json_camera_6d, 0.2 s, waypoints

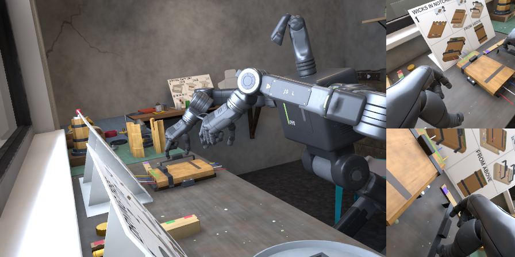R -63 99 1348, -3 87 48, -91 18 -38, 41, tips 15 7 124, 15 82 125, 6 44 74, -10 40 67, -21 39 60. L 72 43 1013, 10 81 58, 99 -12 0, 35, tips 15 -12 124, 15 -82 126, 6 -43 74, -10 -40 66, -22 -39 59. Base. Camera 390, -12 -98 -18
{"right": {"position": [-0.063, 0.099, 1.348], "rotation": [0.420, 0.449, -0.789, -0.907, 0.182, -0.379], "gripper": 0.041, "thumb": [0.015, 0.007, 0.124], "index": [0.015, 0.082, 0.125], "middle": [0.006, 0.044, 0.074], "ring": [-0.010, 0.040, 0.067], "little": [-0.021, 0.039, 0.060]}, "left": {"position": [0.072, 0.043, 1.013], "rotation": [-0.070, -0.574, 0.816, 0.993, -0.119, 0.001], "gripper": 0.035, "thumb": [0.015, -0.012, 0.124], "index": [0.015, -0.082, 0.126], "middle": [0.006, -0.043, 0.074], "ring": [-0.010, -0.040, 0.066], "little": [-0.022, -0.039, 0.059]}, "base": [0.000, 0.000, 0.000]}

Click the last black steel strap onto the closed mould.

{"right": {"position": [-0.063, 0.103, 1.349], "rotation": [0.419, 0.448, -0.789, -0.907, 0.181, -0.379], "gripper": 0.037, "thumb": [0.015, 0.010, 0.124], "index": [0.015, 0.081, 0.125], "middle": [0.006, 0.044, 0.075], "ring": [-0.010, 0.040, 0.067], "little": [-0.021, 0.039, 0.060]}, "left": {"position": [0.072, 0.043, 1.013], "rotation": [-0.070, -0.575, 0.815, 0.993, -0.119, 0.001], "gripper": 0.035, "thumb": [0.015, -0.012, 0.124], "index": [0.016, -0.082, 0.125], "middle": [0.006, -0.043, 0.074], "ring": [-0.010, -0.041, 0.065], "little": [-0.021, -0.039, 0.059]}, "base": [0.000, 0.000, 0.000]}
